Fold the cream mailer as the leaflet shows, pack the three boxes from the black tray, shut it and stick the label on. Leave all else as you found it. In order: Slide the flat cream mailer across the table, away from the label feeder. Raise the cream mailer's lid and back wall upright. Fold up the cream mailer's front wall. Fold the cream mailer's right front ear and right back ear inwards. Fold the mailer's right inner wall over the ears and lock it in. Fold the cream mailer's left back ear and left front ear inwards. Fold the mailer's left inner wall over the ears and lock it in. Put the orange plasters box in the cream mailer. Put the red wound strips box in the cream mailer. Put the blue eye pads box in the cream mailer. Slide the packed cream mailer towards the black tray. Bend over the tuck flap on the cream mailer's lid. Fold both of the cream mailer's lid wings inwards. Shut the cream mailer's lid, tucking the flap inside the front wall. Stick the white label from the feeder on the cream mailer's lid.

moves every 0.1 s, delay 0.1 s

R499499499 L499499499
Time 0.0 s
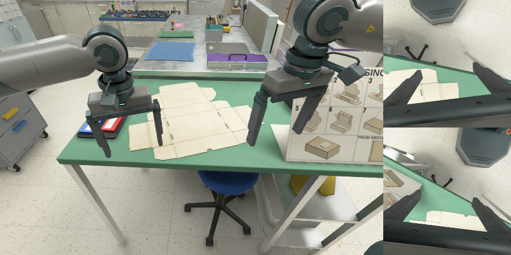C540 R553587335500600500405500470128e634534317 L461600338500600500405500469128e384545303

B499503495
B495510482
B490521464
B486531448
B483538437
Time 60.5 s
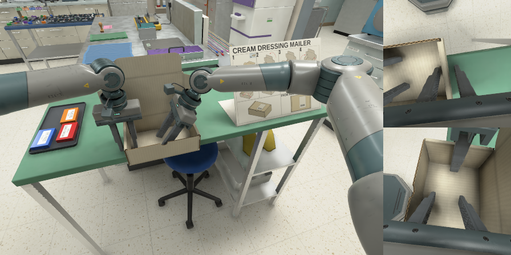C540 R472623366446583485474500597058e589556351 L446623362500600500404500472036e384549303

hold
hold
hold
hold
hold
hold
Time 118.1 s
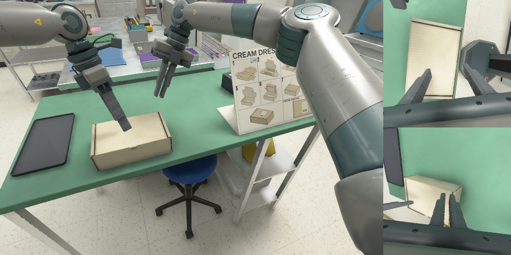C540 R473591392464590477587542526009e563529351 L449593357528596491558476422080e383518292

R570464457510498485506 L510487519490476479494
R559469449509499485500 L525491528489473477500
R547475441508500486503 L542495539488471475495e508535519
R536480434508500486500 L558499549488469473500e517537525
R531482431508500486504 L564501554488467472494
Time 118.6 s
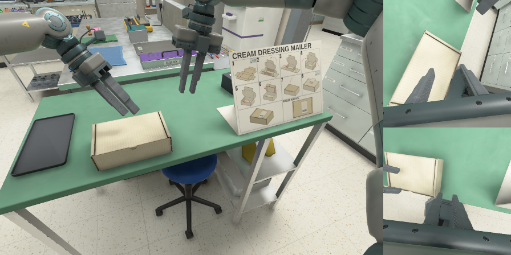C540 R498578376480597489592522531024e585512341 L456589366557582493569448449063e379528294

R529483430508500485500e513463471 L567501556487466472500
R527484432507500486500e509465472 L565501557487466472494
R520488449505500489500 L565501558487466471500
R512493469 L564500559488466471495
L564501560487466471500
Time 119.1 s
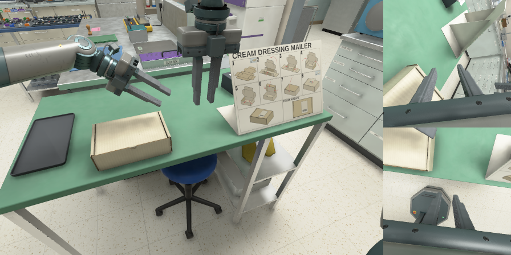C540 R509572351497600500595502533028e592498330 L481589387581557511558419489051e387542304

R501499495499500499503 L563501560487466471489
L562502560487466472500
R500499498500500500500 L558501556488467473500
L542500540492475480500
L524499523
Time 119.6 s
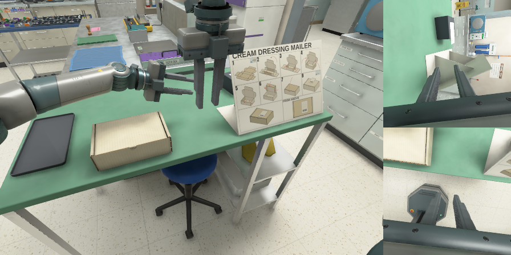C540 R510571348500600500595500533031e592497328 L504590410586530540522405524035e400558311

hold
L503498501500497498500
hold
hold
L500499499
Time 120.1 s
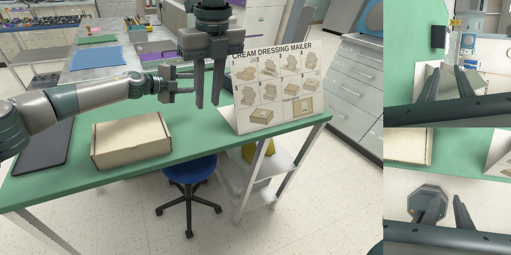C540 R510571348500600500595500533031e592497328 L510590416583523551508405530035e405562313

hold
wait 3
R498498498 L499498498
L498498498
R497498498
hold
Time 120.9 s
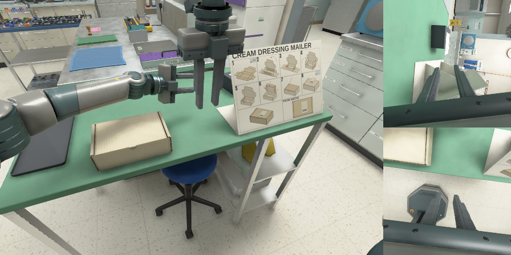C540 R510571348500600500595500533031e592497328 L510590416583523551508405530035e405562313

L499498499
hold
hold
hold
B501497500
B503486501
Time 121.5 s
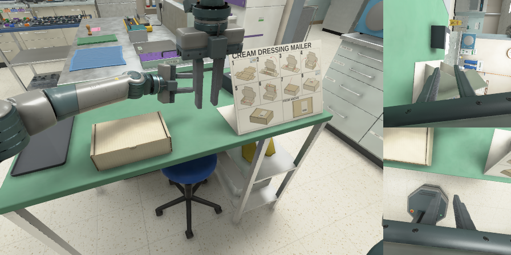C540 R509571348500600500595500532031e592497328 L510590416583523551508405530035e405562313

B506472501
B508457502
B511447502
B512440503
B513439503
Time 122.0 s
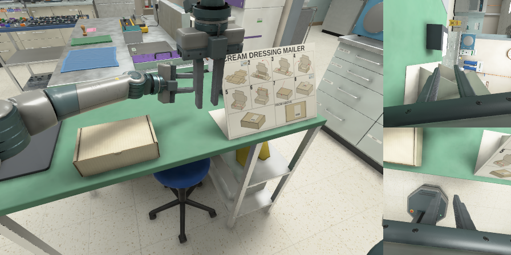C540 R510571348500600500595499532031e593497329 L510590417583523551508405530035e406562314

B512443503
B510451502
B508462501
B505475501
hold
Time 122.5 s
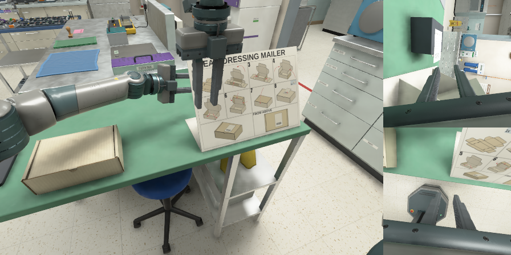C540 R509571347500600500595500532031e590496328 L509591416583523551508405530035e403562312

hold
hold
hold
hold
hold
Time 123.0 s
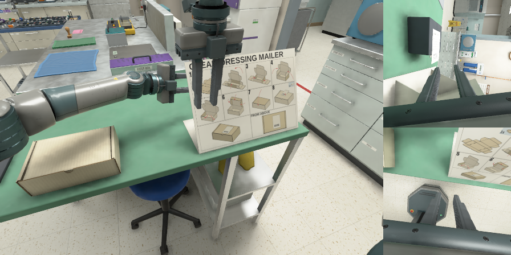C540 R509571348500600500595499533031e592496329 L510590416583522551508405529035e405562314

hold
hold
hold
hold
R500499499
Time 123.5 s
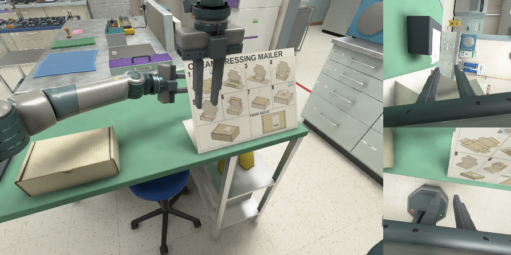C540 R509571348500600500595500532031e592496328 L510590416583523551508405530035e405562313

hold
hold
hold
L505511499503499496500
L510523500505498493500
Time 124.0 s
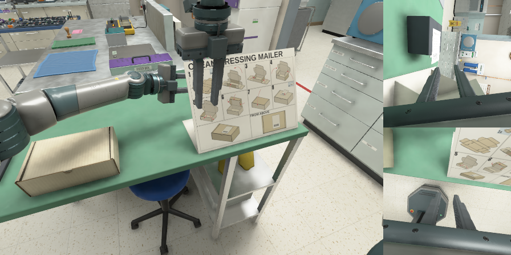C540 R509571348500600500595500532031e592497328 L510590416583523551508405530035e405562313

L516535501507497490500
L518536504507496489497
L521531507507497490500
L523524510506497491497
L524516513505498493500
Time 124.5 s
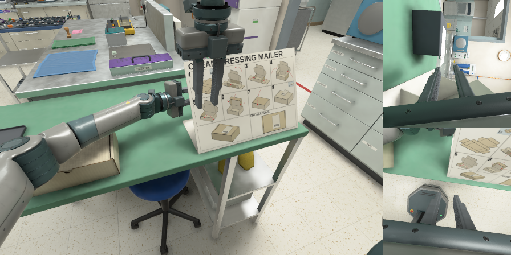C540 R509571348500600500595500532031e592497328 L516602418583509555496403522031e410585312

L525510514503498495497
L525507515
L526514514
L499503503500500500500 B500500500
B500500500
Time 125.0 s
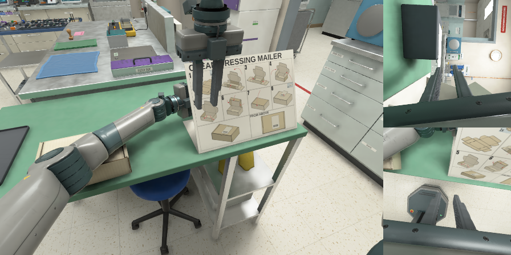C540 R509571349500600501595500533031e591497331 L523602425582502557491402517028e425594315

L494503500499500500500
L494503499
hold
L499502502500500500500
L500498501
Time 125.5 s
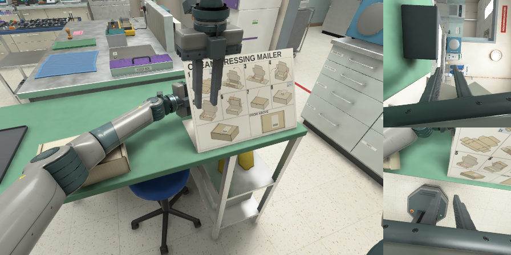C540 R509571349500600500595500533031e590497330 L522601424582502557491402517028e423594314

L500495499
L500492499
L499492499
hold
hold
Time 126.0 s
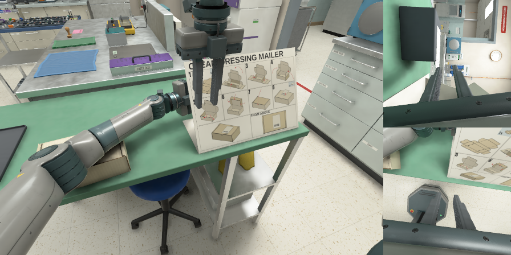C540 R509571348500600500595500532031e591497328 L523600423582502557491402517028e423592312

hold
hold
hold
Le501494502
Le500489503
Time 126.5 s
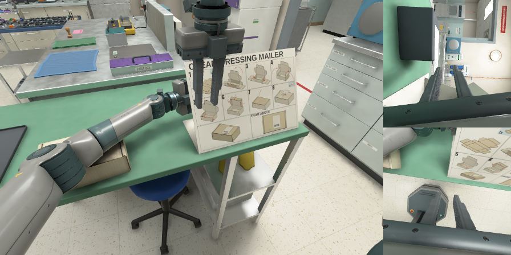C540 R509571348500600500595500533031e592496328 L523599423582502557491402517028e422591313

Le499485504
Le500485504
Le501485504
Le501485504
Le502485504
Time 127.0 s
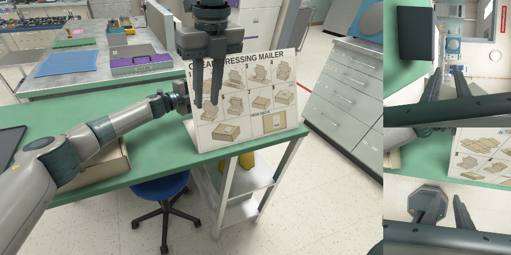C540 R509571348500600500595500533031e592497328 L523599423582502557490402517028e421587314

Le502484504
Le503484504
Le504482505
Le504483504
Le505482504
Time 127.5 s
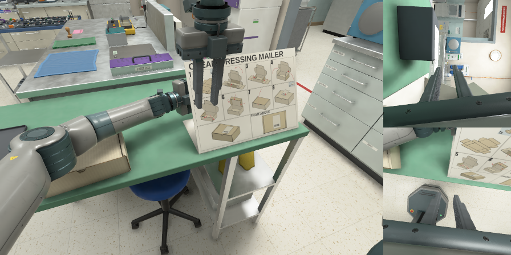C540 R509571348500600500595500533031e592496328 L523599423583502556491402517028e421581315

Le506481504
Le507479504
Le508478504
Le510478505
Le512477505
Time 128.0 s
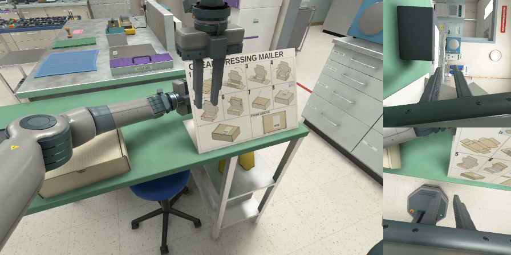C540 R509571348500600500595500533031e591496328 L523599423583502556491402517028e422574317

Le513476504
hold
L498499499
hold
hold
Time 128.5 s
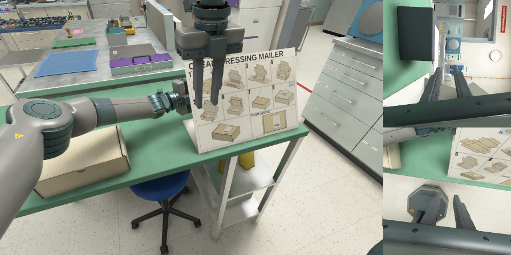C540 R509571348500600500595500532031e591496328 L523599423583502556491402517028e425566318

hold
L495501492499500500484
L491505487
L490510485499500500509e484504496
L492514488499500500521e491509498
L499515494e504509500
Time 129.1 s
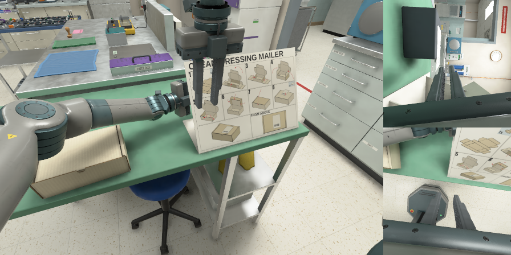C540 R509571348500600500595500532031e591496328 L521600421582502557491402518023e421566317

L505514500e514511502
L512510506e524510503
L516505509500500500496e530508504
L519502511e535507504
L518500511e535507504
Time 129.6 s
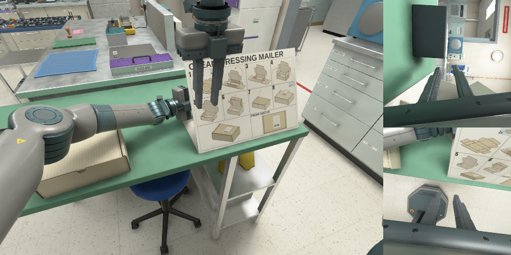C540 R509571348500600500595500532031e592497328 L523606422583503556491402518029e425569318

L514499508e528505502
Le518504501
hold
L500498499500499500492
hold
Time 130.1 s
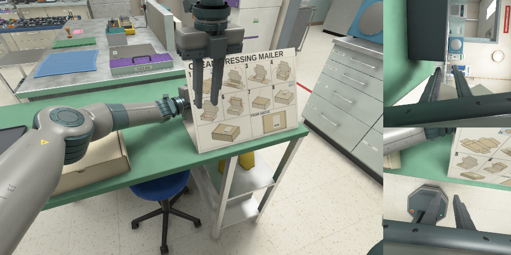C540 R509571348500600500595500532031e591496328 L528606425583503556491402518029e433570319

hold
hold
hold
L499498498500500500479
hold
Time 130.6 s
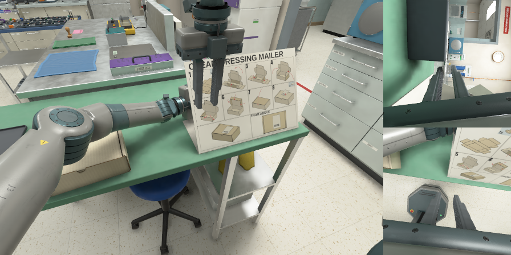C540 R509571348500600500595500533031e591496328 L528606425582503557491402518021e433570319

L499500498500500500500
hold
hold
hold
L500495497
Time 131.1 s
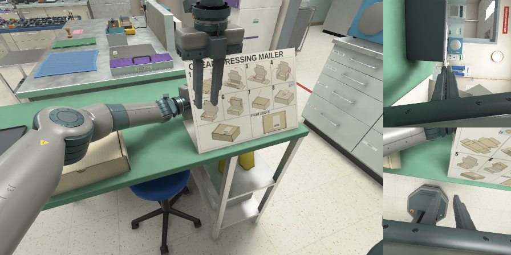C540 R509571348500600500595500533031e591497328 L528606425582502557490402518000e433571319

L500488496
L500477495
L499467494
L496461492e487473501
L490460491e482469500
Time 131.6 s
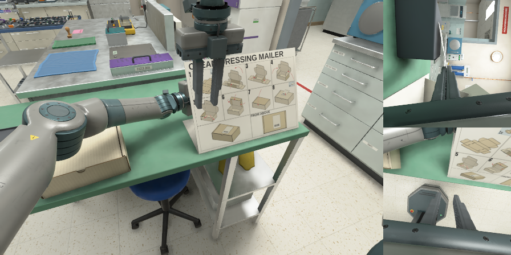C540 R509571348500600500595500532031e591496328 L528599424582503557491402518000e430567319

L479464487
L468470482
L455477476
L447483472
L443485470e440485481
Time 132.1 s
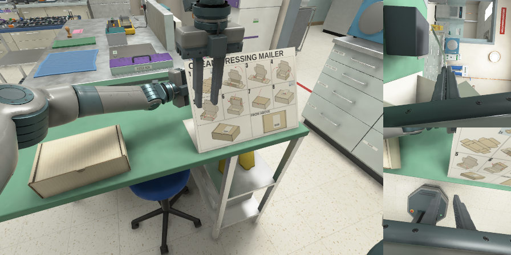C540 R509570348500600500595500533031e591496328 L518587419582503557491402518000e417557317

L442487470e443482478
L442487470
L444489471
L458491478
L475494486
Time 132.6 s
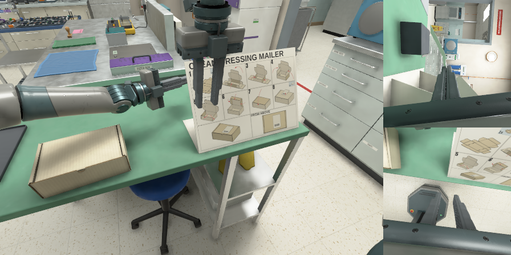C540 R509571348500600500595500533031e592496328 L497583409582503557491402518000e394551308

L490497493
hold
hold
hold
R485502502 L483500480500501500500
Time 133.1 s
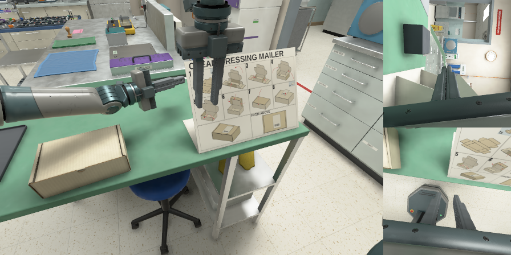C540 R509571348500600500595500532031e592496328 L493582407582503557491402518000e388550305

R470505506500499500500 L466501462e462495475
R457508510 L451502445499502499500
R450509512500498500500 L444502438
R450510512 L443503436499502499500e444492451
R451510513501498500500 L445503436e448491449
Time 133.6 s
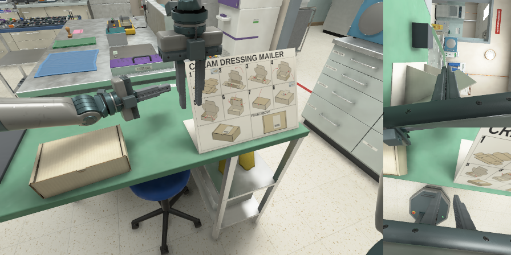C540 R498573351501600500594500534031e582496332 L479583392583503556490402519000e375549296

R451509513501498500500 L445503436500503500500
R451509513 L445503435499503500500
R451509512500498501500 L444503435499503499500
R451510513 L445503435499503499500
R451510513500498501500 L445503436499503499500e461502433
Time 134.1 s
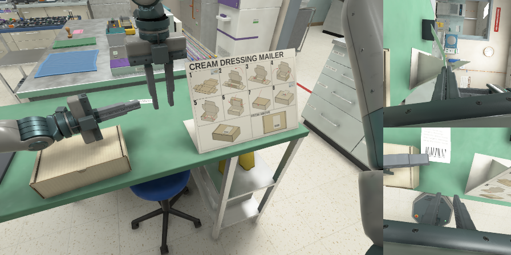C540 R479577357501600500593499536031e563499337 L457585369584503554490403520000e355546274

R451510513 L446503436499503500500e463507428
R451510513501498501500 L445504436499503500500e467512426
R452510513 L445504436499503500500e470516421
R452510513501498501500 L445504436e475517419
R455509512 L448504439499503500500e481518423
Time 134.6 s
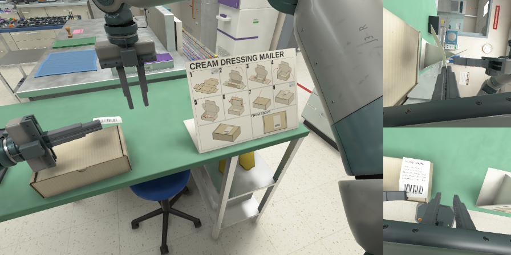C540 R460581362500600500593500538031e544504340 L436586345586503552490403521000e341548246

R467507509 L462503454
R481503505
hold
hold
hold
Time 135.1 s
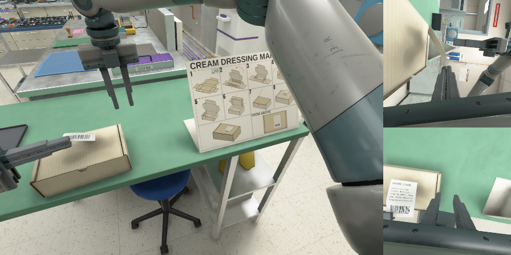C540 R450583365500600500592500539031e532508341 L424587332586503550490403522000e336552226

hold
hold
R501499499
R503499500
L502499500
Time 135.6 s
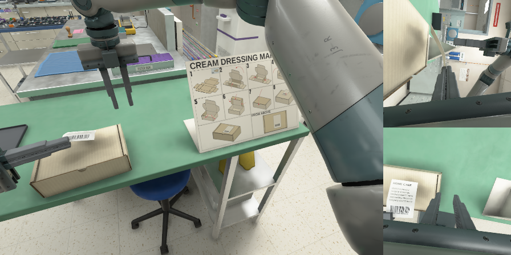C540 R450583365500600500592500539031e531508340 L424587332587503550491403522000e336552225

R503499501
L502500500
hold
hold
hold
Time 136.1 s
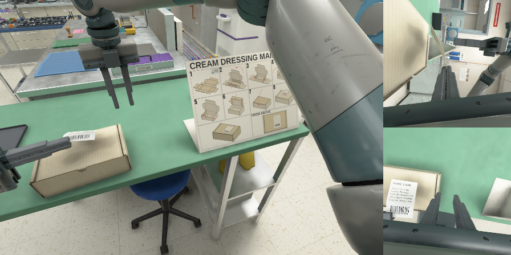C540 R450583366500600500592500539031e532508340 L424587332587503550491403522000e336552226

R491504495 L502505499499500499500
R480508491e475504496 L502512498497500499500
R469512488e465509495 L501518497496500498500e500510505
R464514487e461511493 L501520497495500498500e500514503
R463514486500499500500 L501520497496500498500
R464514486 L502517498496500499500
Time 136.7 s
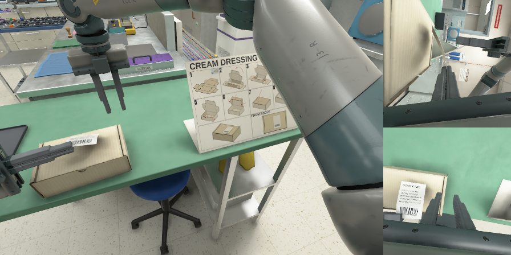C540 R442586363500600500592500539031e524510339 L424592331587503550489404526000e336555226

R464514486 L502515499497499499500
R464514487 L502513499497500499500
R464514486 L501512499
R465515487 L501511499498500499500
R471522489
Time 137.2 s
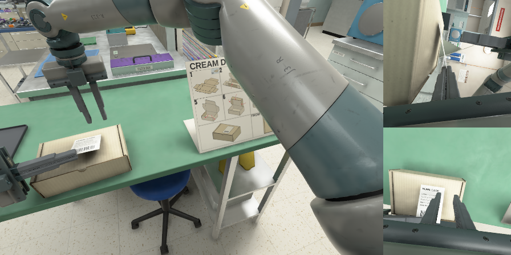C540 R428592359500600500592500540031e510515336 L425598331587504550487405530000e336558227

R479530491
R488533494
R494531496 L502500500
R498527498
R500522498
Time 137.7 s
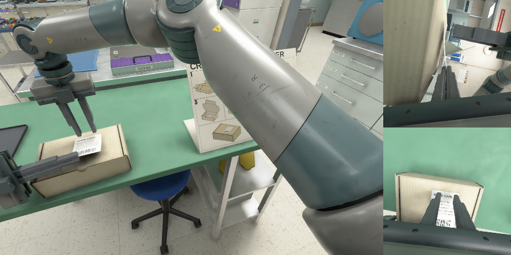C540 R420603355500600500592500540031e502522334 L425600331587504550486406531000e336559228

R501515499
hold
hold
hold
L501499499500500500510
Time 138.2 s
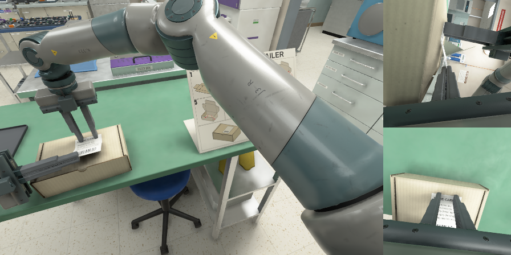C540 R419607355500600500592500540030e501525335 L424601331587504550487406531000e336559228

L501498499500500500507
hold
hold
L501499499
hold
